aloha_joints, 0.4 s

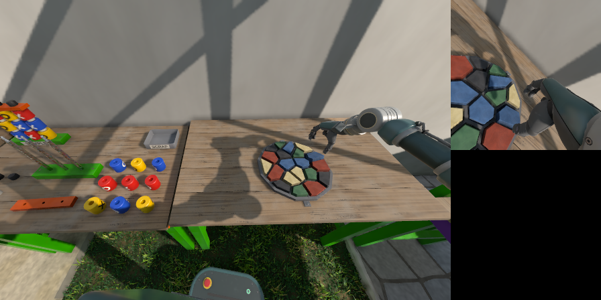R joints 81 62 -85 81 88 -51 -3, 637 -318 93, -1 0 -100, 93 37 -1, 72, tips 15 4 125, 24 91 126, 6 91 125, -10 40 65, -21 39 59. Torso joints 613. Base. Camera 132 7 552, 66 10 -74, 15 -99 0
[1.421, 1.076, -1.475, 1.416, 1.543, -0.889, -0.058, 0.75, 0.015, 0.004, 0.125, 0.024, 0.091, 0.126, 0.006, 0.091, 0.125, -0.010, 0.040, 0.065, -0.021, 0.039, 0.059, 0.613, 0.000, 0.000, 0.000]

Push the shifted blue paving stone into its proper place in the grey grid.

[1.406, 1.051, -1.521, 1.348, 1.574, -0.824, -0.119, 0.83, 0.015, 0.000, 0.125, 0.024, 0.094, 0.126, 0.006, 0.094, 0.125, -0.010, 0.040, 0.066, -0.021, 0.039, 0.059, 0.610, 0.000, 0.000, 0.000]
